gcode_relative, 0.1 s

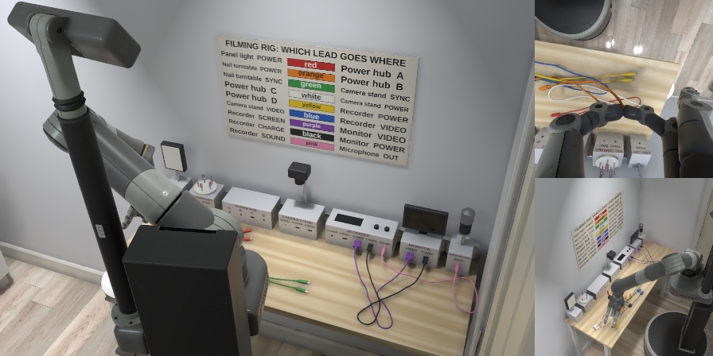R 472 320 156, 9 3 -100, 13 99 4, 0, tips 0 -13 159, 30 101 174, 0 7 161, -30 94 176. Base. Camera -809 -318 1312, 79 17 -59, 16 -99 -6

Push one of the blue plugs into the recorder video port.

G91 G1 X1.7 Y3.6 Z16.3 A0.0 B0.2 C-0.5 S0.0
